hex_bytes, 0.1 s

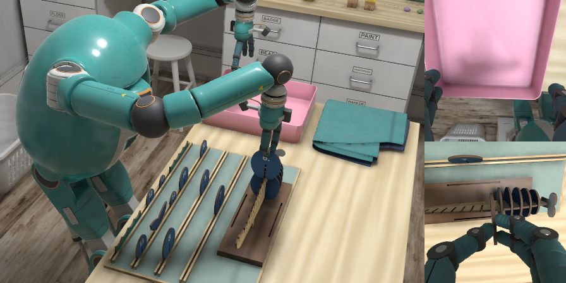R 170 854 1216, 0 100 8, 33 -8 94, 0, tips 0 -8 144, 12 7 146, -12 7 146. L 128 873 1728, 1 100 0, -34 0 -94, 126, tips 0 75 145, 12 -74 147, -12 -74 147. Base. Camera 1062, 2 57 82, 100 -4 0

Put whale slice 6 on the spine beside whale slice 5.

7FB7FD84E800800800FFF800800800800800800800800800800800800800800800000800800800800800800800800800800800800
